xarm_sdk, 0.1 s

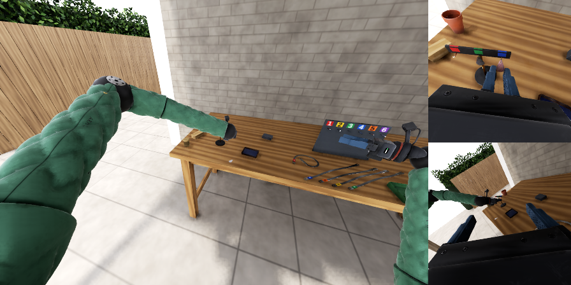R 695 -439 275, 64 77 -7, 73 -63 -27, 110. L 995 34 97, 83 5 -55, -3 -99 -14, 17. Camera 152 8 565, 84 11 -54, 13 -99 0
right.set_servo_cartesian([695.0, -438.6, 275.1, -104.9, -73.9, -25.6])
right.set_gripper_position(850)
left.set_servo_cartesian([995.1, 34.5, 96.9, -165.8, -55.5, -13.6])
left.set_gripper_position(134)

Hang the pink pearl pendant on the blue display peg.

right.set_servo_cartesian([695.0, -438.6, 275.0, -104.9, -73.9, -25.5])
left.set_servo_cartesian([997.1, 34.5, 95.4, -165.2, -54.8, -14.1])
left.set_gripper_position(114)
